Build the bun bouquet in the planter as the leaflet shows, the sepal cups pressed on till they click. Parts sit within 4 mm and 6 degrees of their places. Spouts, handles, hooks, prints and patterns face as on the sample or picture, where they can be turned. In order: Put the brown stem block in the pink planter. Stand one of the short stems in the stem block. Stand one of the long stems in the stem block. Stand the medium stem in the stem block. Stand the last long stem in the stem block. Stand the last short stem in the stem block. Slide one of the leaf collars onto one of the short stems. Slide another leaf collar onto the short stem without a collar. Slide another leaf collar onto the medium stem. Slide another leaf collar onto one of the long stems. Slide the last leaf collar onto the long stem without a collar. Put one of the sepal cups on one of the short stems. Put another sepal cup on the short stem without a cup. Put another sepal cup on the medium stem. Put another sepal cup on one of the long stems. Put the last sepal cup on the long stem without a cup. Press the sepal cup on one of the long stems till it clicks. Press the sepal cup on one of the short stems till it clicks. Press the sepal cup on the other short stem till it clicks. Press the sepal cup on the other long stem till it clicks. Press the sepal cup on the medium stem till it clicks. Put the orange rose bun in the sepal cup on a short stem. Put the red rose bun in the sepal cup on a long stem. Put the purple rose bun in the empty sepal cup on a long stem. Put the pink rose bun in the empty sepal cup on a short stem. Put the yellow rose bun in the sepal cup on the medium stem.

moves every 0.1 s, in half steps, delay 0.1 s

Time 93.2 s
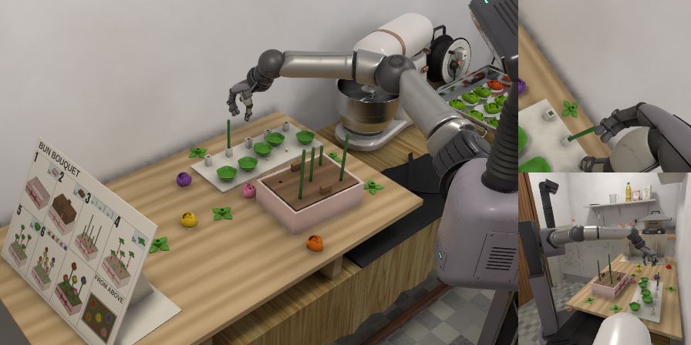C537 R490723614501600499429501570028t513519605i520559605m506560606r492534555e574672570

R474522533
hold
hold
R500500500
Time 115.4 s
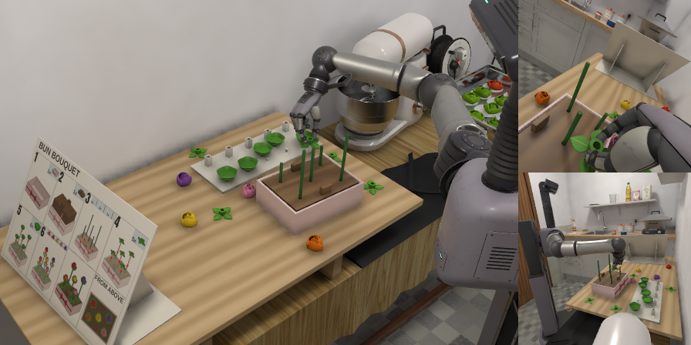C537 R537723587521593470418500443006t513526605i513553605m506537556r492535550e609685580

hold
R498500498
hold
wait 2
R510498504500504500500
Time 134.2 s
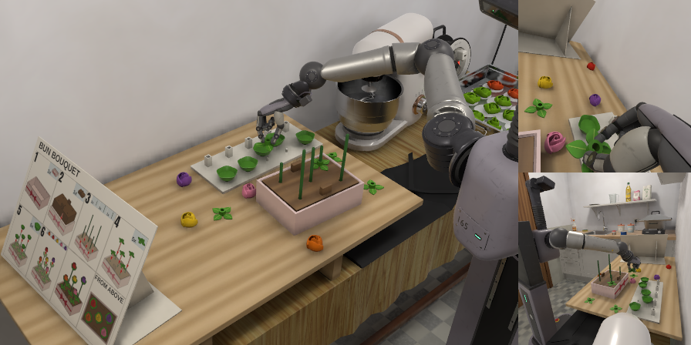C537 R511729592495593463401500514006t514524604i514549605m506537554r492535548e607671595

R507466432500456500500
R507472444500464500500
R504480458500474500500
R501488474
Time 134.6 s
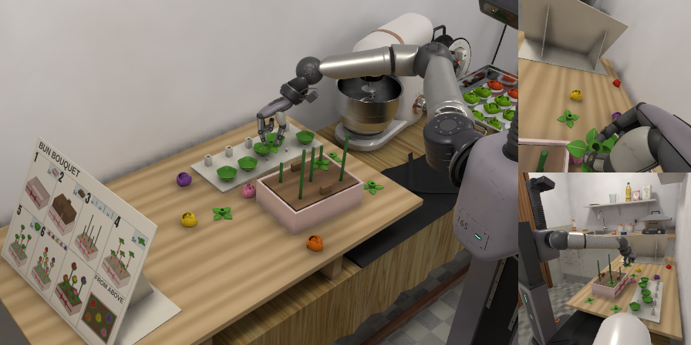C537 R512724582503593463400500491006t514524604i514549605m506537554r492535548e606673595

R501494486500492500500
hold
Rt499508498i500494498
hold
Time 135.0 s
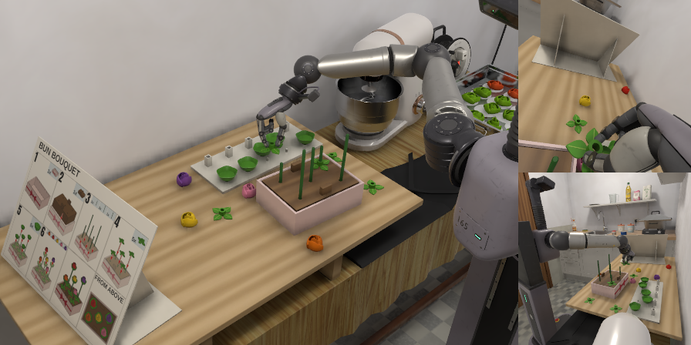C537 R512723580505593463401500486006t514524604i514549605m506537554r492535548e606673595

hold
R506498490
R515498481500496500500
R528502465502492498500
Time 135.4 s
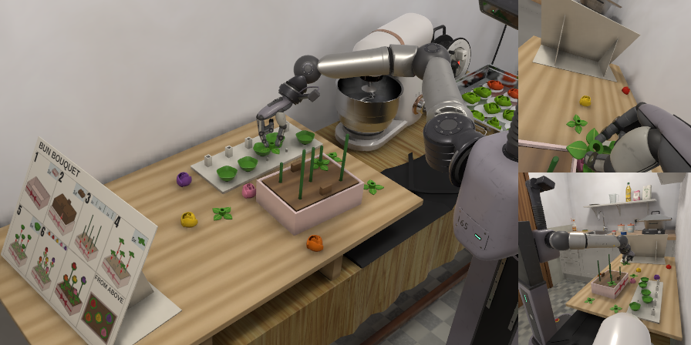C537 R513723579505593463401500486006t513525604i513550605m506537554r492535548e607673595

R534510456502490498500
R532518459502490498500
R521522471502492500500
R511520482
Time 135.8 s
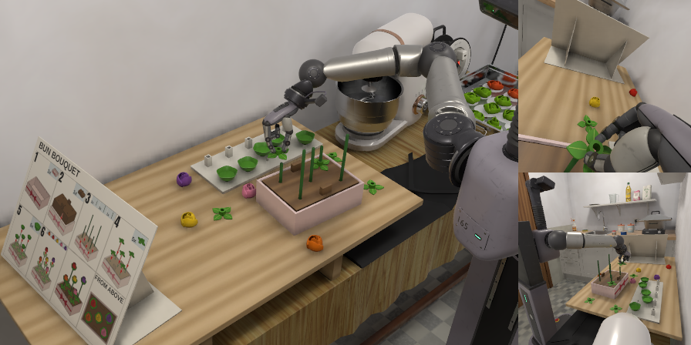C537 R517724574507593464402501481006t513525604i513550605m506537554r492535548e610672595

R504516492
R502514496
R500512498
R500514498
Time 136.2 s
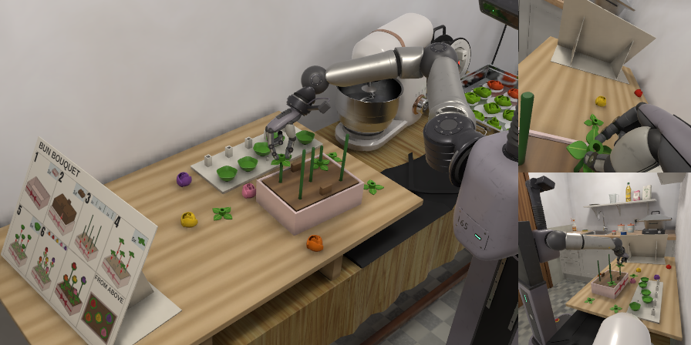C537 R518727572508593465402500479006t513525604i513550605m506537554r492535548e610673595

R500516498
R500520498
R500526498
R498544498
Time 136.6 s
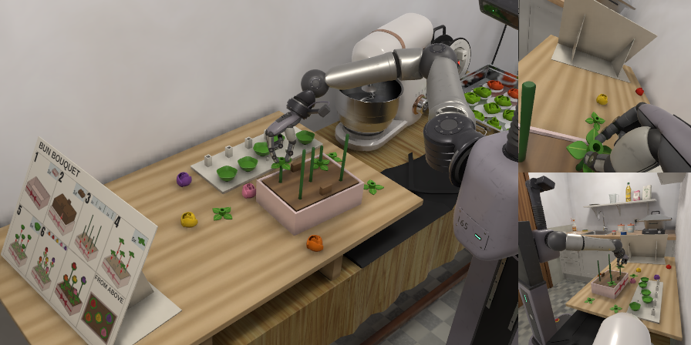C537 R519730573508593464402500479006t513525604i513550605m506537554r492535548e609673595

R498560498
R500562498
R500554498
R500538498
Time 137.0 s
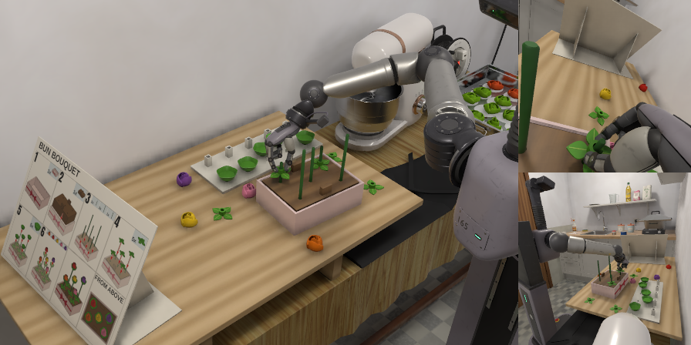C537 R518739573508593464402500479006t513525604i513550605m506537554r492535548e607676595

R500524498
R500512498
hold
hold
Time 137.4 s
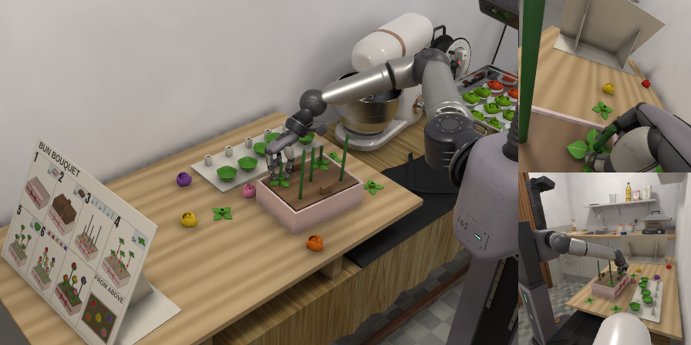C537 R518743573508593464402500479006t513525604i513550605m506537554r492535548e607677596

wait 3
Rt501504499i501497499
R500496498t501500500i500499500
R500494498t500498500i500501500
R500490498t500497500i500502500
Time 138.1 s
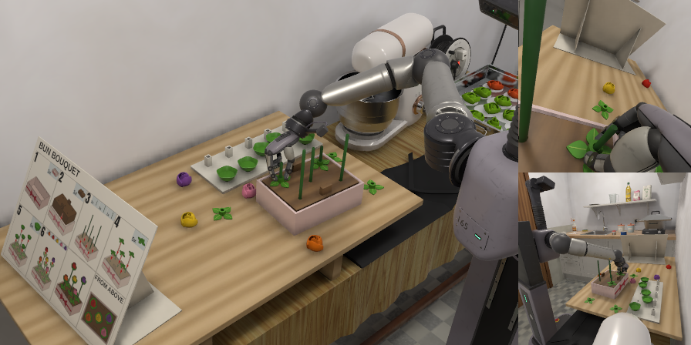C537 R518743573508593465402500479008t513524604i513551605m506537554r492535548e607677596

R500478498t500496500i500504500
R500464496t500493500i500510500m500500502r500499502
R496450490500502500500i499510500m500501503r500499504
R491446478500504500500t499496500m500500505r500499505
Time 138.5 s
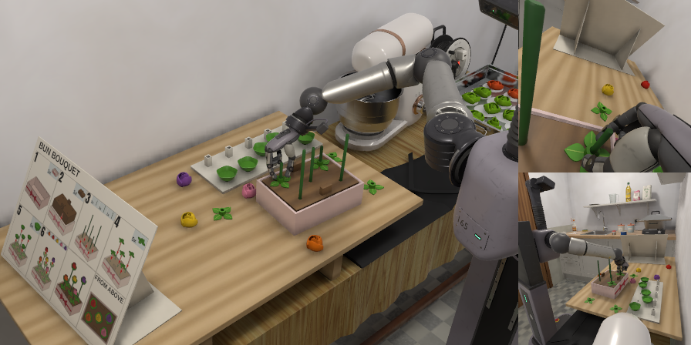C537 R518740572508593465402500479016t513518604i513557605m506537555r492535549e608675595

R476460449500508500500m500500505r500499504
R460484422500514500500i500502500r500500503
R436516407500518500500i500501500m500499503
R416542410498520500500
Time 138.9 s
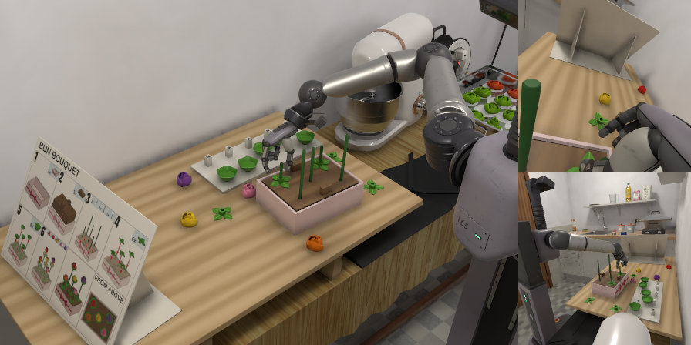C537 R514734565506593464401501485022t512516604i512563605m506537561r492534554e602670595

R399562431498520500500
R388572461498520500500
R384576495498520502500
R389572521498520502500
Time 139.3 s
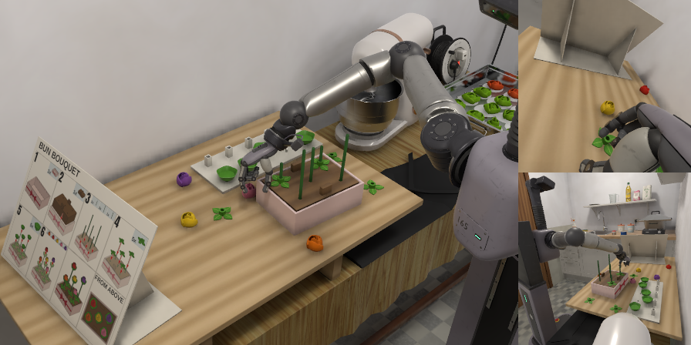C537 R498744555503593463400501495022t512516604i512563605m506536562r492534555e584675593

R408558532500516502500
R434540531500512502500
R461522522
hold
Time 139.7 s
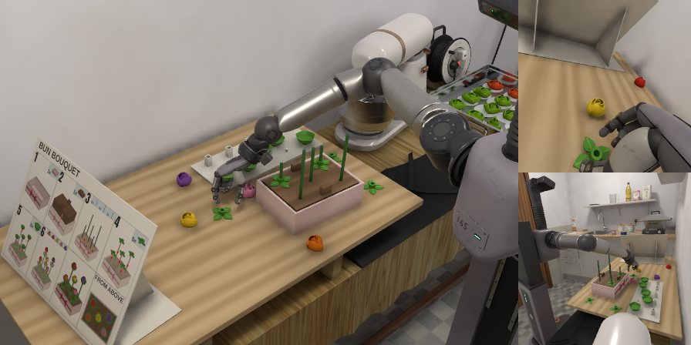C537 R484753559499593462400501503022t512516604i512563605m506536562r492534555e574682590

R494502506502502500500
hold
hold
hold
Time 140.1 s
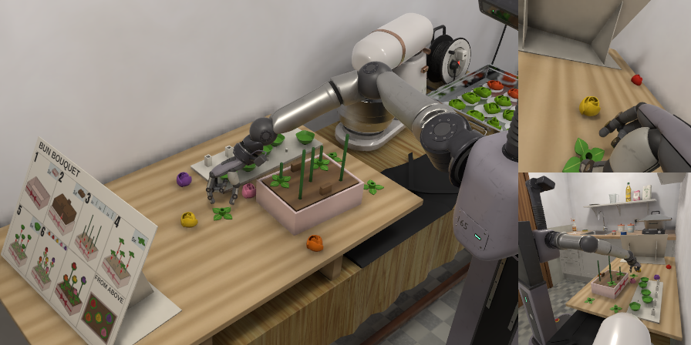C537 R483754560499593463400501504022t512516604i512563605m506536562r492534555e573683589

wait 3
R502498498
hold
hold
R502508500t500504500i500496500
R502518500500498502500t500505500i500495500
R500530500500496502500i500495500
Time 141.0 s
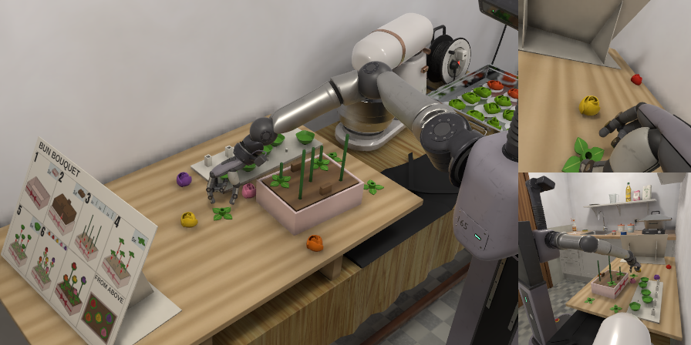C537 R483754560499593463400500504019t512517604i512561605m506536562r492534555e573683589

R500534500t500504500i500495500
R500532498500496500500t500503500i500495500
R502528498t500503500i500495500
Rt500503500i500495500
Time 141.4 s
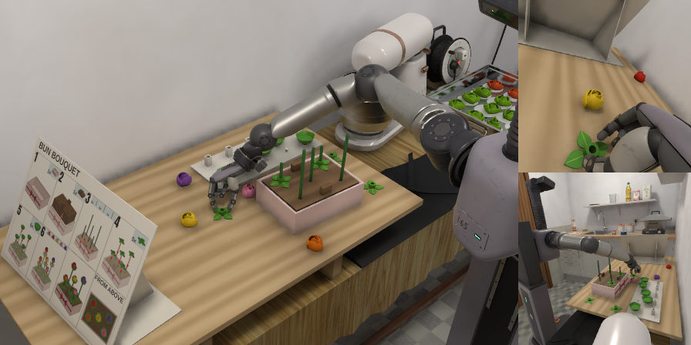C537 R483759561499593463400500502011t513522604i513555605m506536562r492534555e571685588

R500508498t500504500i501495500
Ri501494500
Rt500501500i500498500
Rt500505499i500495498m500500499r500500499
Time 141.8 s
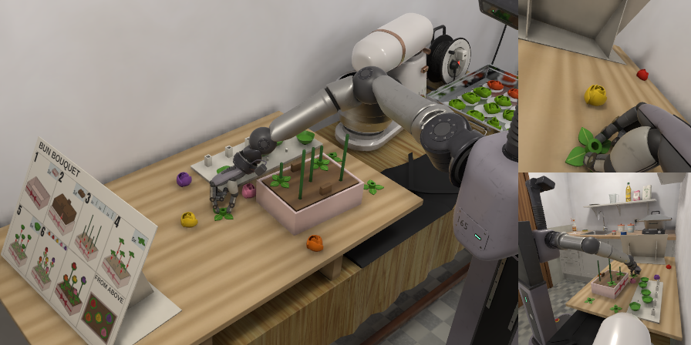C537 R483761561499593463400500502007t513524605i513550605m506536562r492534554e571685588

Rt501507498i501493497m500500497r500500497
Rt500509498i501492498
Rt500507498i501493498m500500497
Rt500505499i501495499m500500497r500500498
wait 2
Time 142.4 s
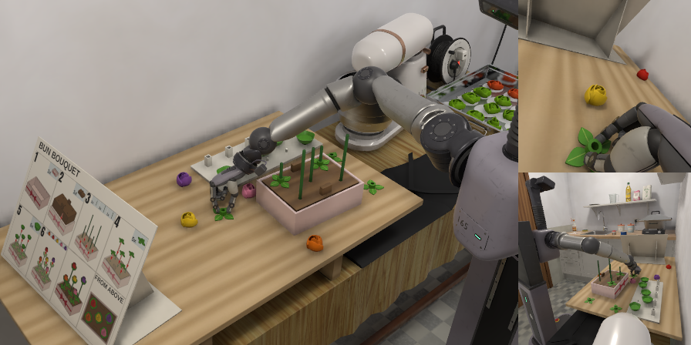C537 R483761561499593463400500502006t513524604i513550606m506536558r492534551e571685588

R502486498
R502470498500496500500
R502446498500486500500
R502428498500472500500
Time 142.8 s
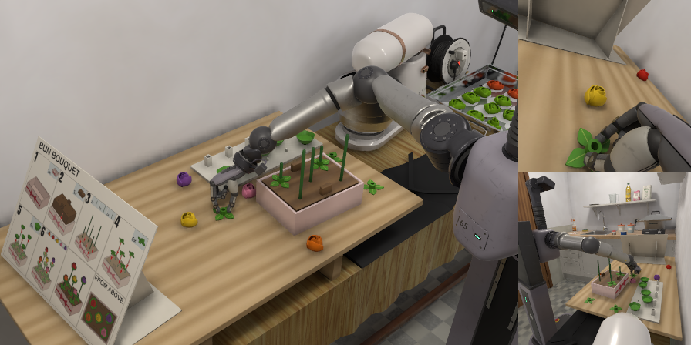C537 R483759561500593463400500501007t512524604i513550606m506536557r492534551e572684589

R506414500500460500500
R510404500500454502500
R518400503498452502500
R526400503498450500500
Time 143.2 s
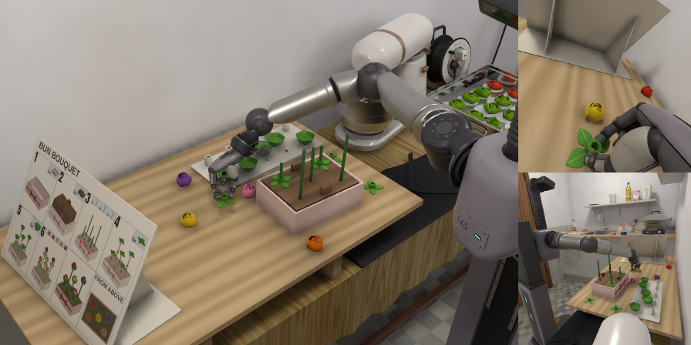C537 R484746561507593464402500481007t512524604i513550606m506536557r492534551e574683590

R534404506500450500500
R542410508500448500500
R552416510500450500500
R559420513500450500500t502506499
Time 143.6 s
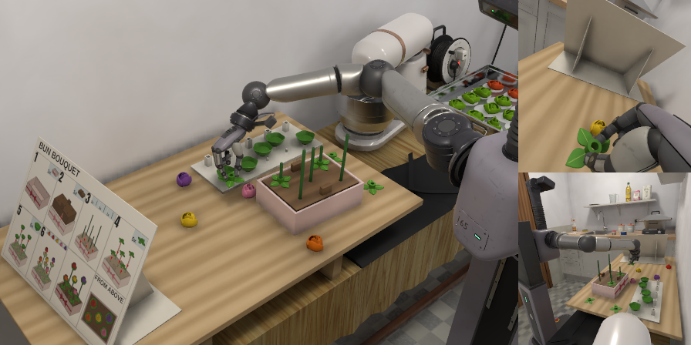C537 R489731562517593467411500454007t512524604i513550606m506536557r492534551e576682590

R569428513500450500500
R575436516500448500500t502507498i501493498m500501499r500501499e520486507
R581446516500448498500t501508498e524484507
R585456516500450498500i501492498m500501498r500501498
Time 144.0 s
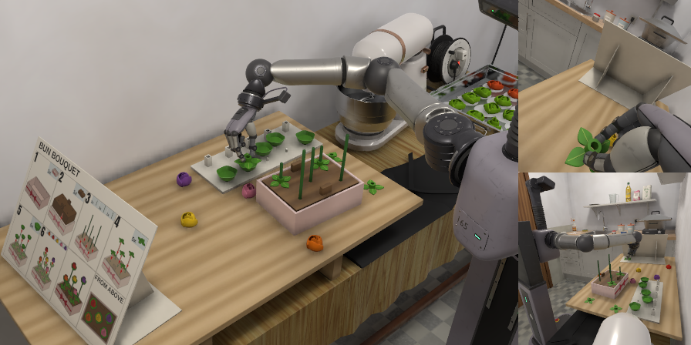C537 R500720565525593473427499432006t514525604i513550606m506537557r492535550e579680592

R589464518500450498500
R593472518500450500500
R593480518500450500500i501492497m500500499
R589486518500452500500
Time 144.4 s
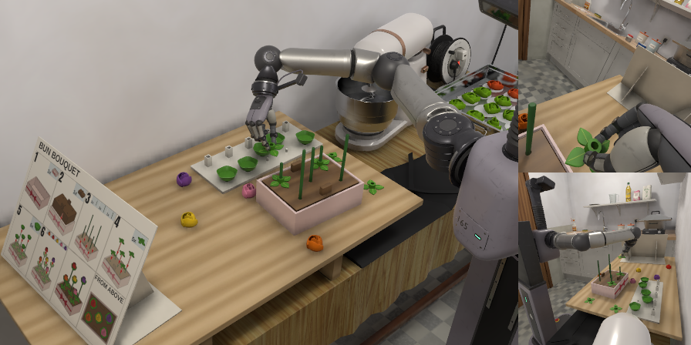C537 R515714568531593481448500414007t513525604i513550606m506538555r492535549e585678593

R575492514500460498500
R556496511500470498500
R534500506t500505499i501495499
Rm500500501r500500501
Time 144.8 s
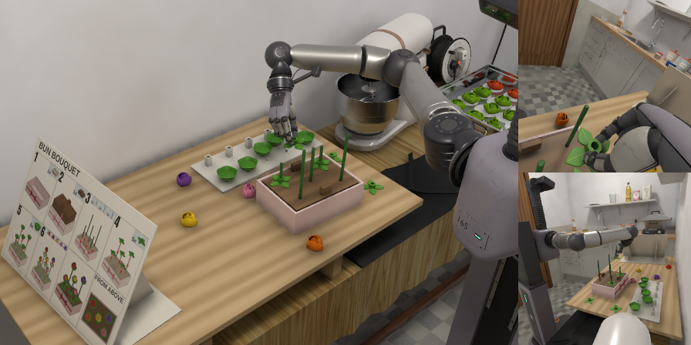C537 R527713571535593488468500405007t513525604i513550606m506538554r492535549e590677594

Rm500499502
Rr500499502
hold
hold
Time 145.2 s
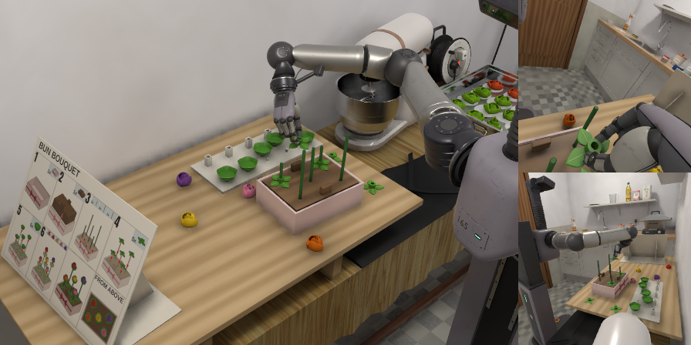C537 R528713571535593488470500405007t513525605i513550606m506537556r492534550e590677594

R510496500500502500500
R522496505500504500500
R541500514500510500500
R553506519498512502500e564482505
R549512516498512502500
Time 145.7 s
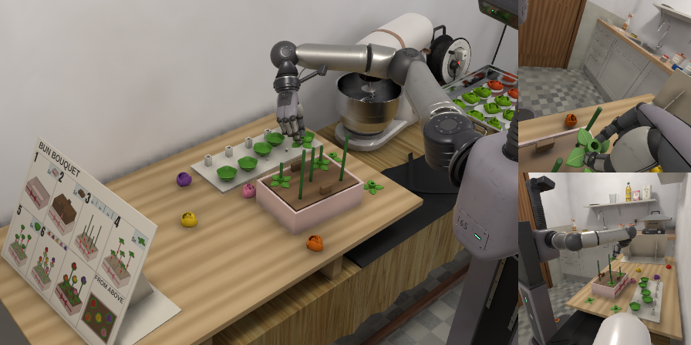C537 R531713573535593487467500406007t513525605i513550606m506537556r492534551e596675595

R535518512500510500500
R518518505500506500500
R506518502
R502514500
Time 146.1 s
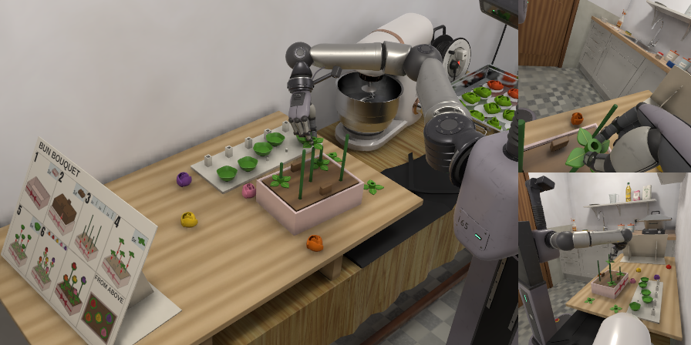C537 R537716575534593485462499408007t513525605i513550606m506537556r492534551e602674595

R500512498
R500514498
R500518496
R500524496
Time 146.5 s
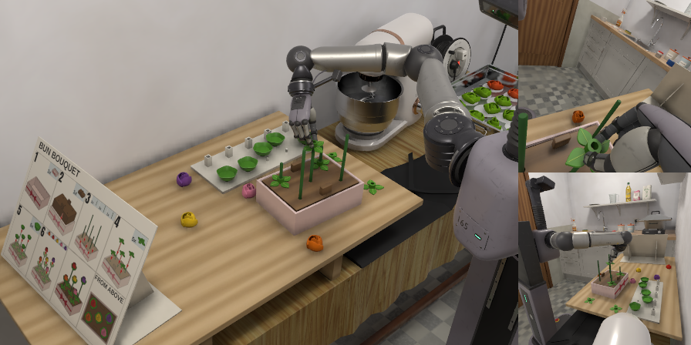C537 R537718575534593485462499408007t513525605i513550606m506537556r492534551e602674595

R500530496
R500548496
R498570496
R498586494
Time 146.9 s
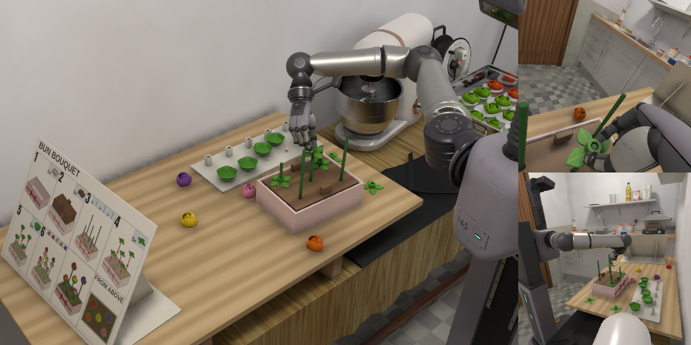C537 R537724575534593485462499408007t513525605i513550606m506537556r492534551e601675596

R498592494
R500582496
R500566496
R500544498
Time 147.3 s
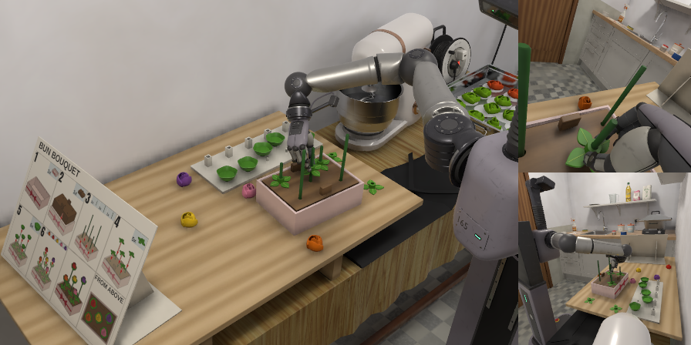C537 R537738574534593485462499408007t513525605i513550606m506537556r492534551e598678596

R500528498
R500514498
hold
hold
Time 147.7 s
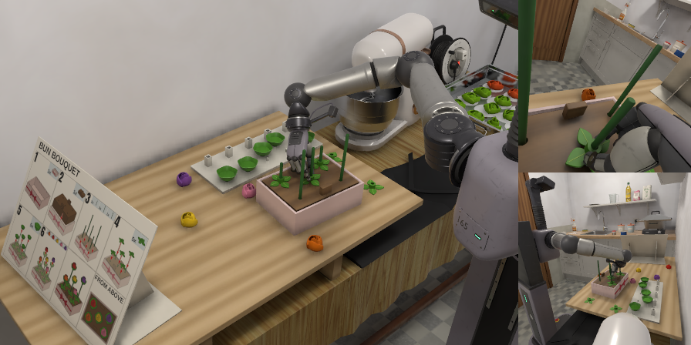C537 R537743574534593485462499408007t513525605i513550606m506537556r492534551e597678596

hold
Rt501504499i500496499
R500496498t500501500i500499500
R500494498t500499500i500501500
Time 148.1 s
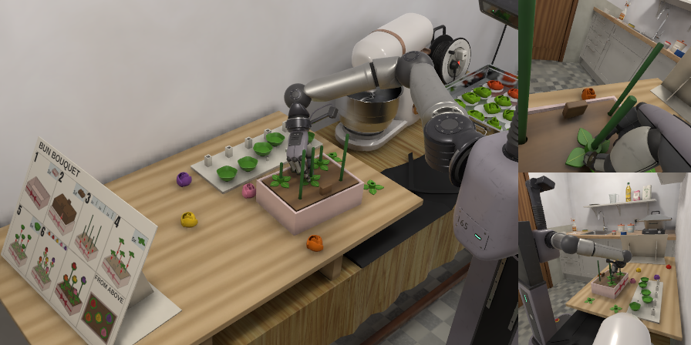C537 R537743574534593485462499408007t513524605i513551606m506537556r492534551e597678596

R500488498t500498500i500502500
R500476498t500496500i500503500
R500460498t500496500i500504500
R500436498t500491500i500511499m500500502r500500502
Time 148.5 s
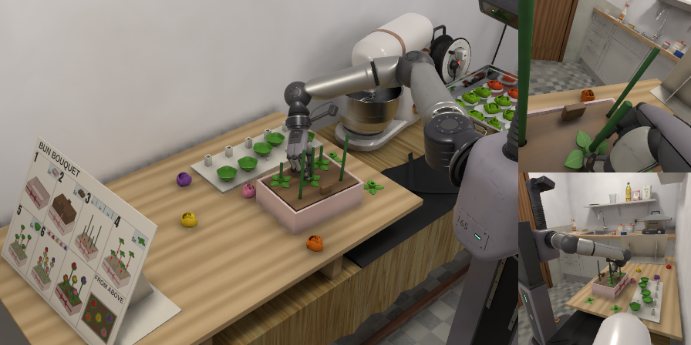C537 R537740574534593485462499408012t513521605i513554606m506537556r492534551e598678596

R500412498t500494500m499501503r500499503
R500388498t500497500m499500505r500499504
R500376496
R502390496e508482498
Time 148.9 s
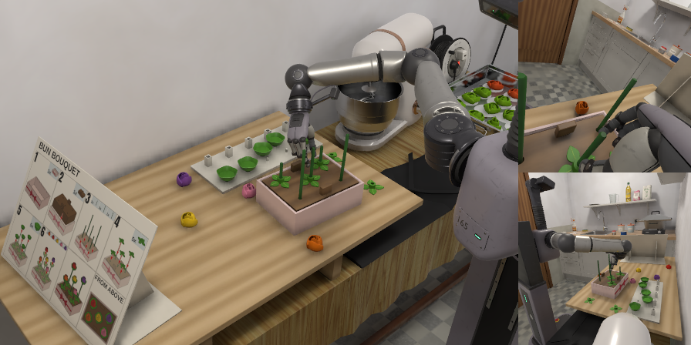C537 R537725574533593485462499408022t513516605i513563605m505537561r492533554e601676596

R502416496m500500501e504484498
R500450498
hold
R500490498
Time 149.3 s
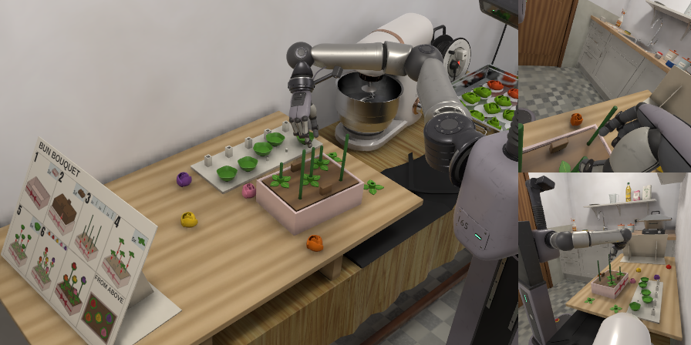C537 R537714574534593485462499408022t513516605i513564605m505537562r492533555e602674595

R500496498
hold
hold
B496500496
B483499486
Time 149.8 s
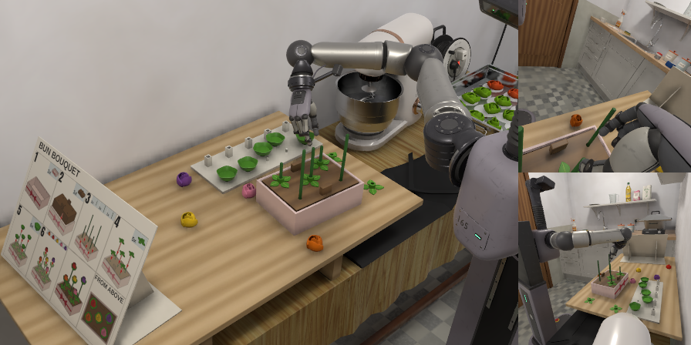C537 R537714574534593485462499408022t513516605i513564605m505537562r492533555e602674596

B467499473
B455499464
B453499461
B460499466
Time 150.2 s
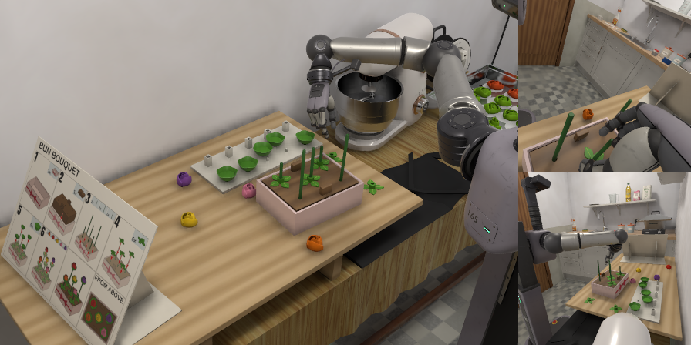C537 R557714589532593482454499411022t513516605i513564605m505537562r492533555e627674606

B474499478
B488499489
B487496488
B475491476
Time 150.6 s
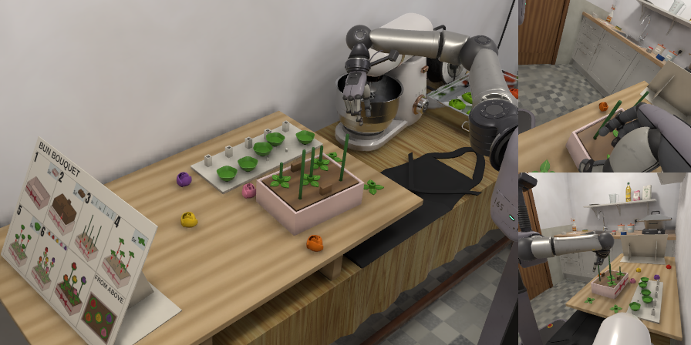C537 R571714598531593480449499414022t513516605i513564605m505537562r492533555e639674611

B461486464
B456485460
B461487465
B475492477
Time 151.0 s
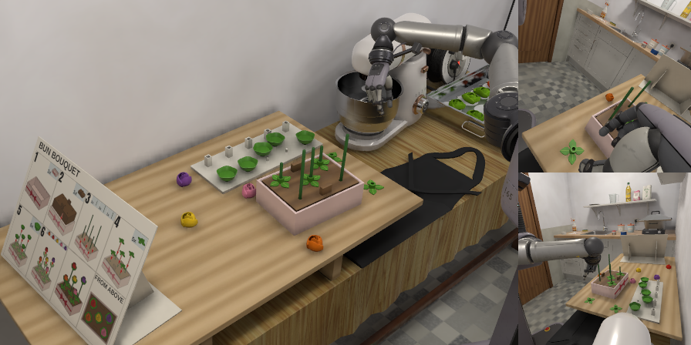C537 R595714617529593477440498420022t513516605i513564605m505537562r492533555e665674622

hold
hold
hold
hold
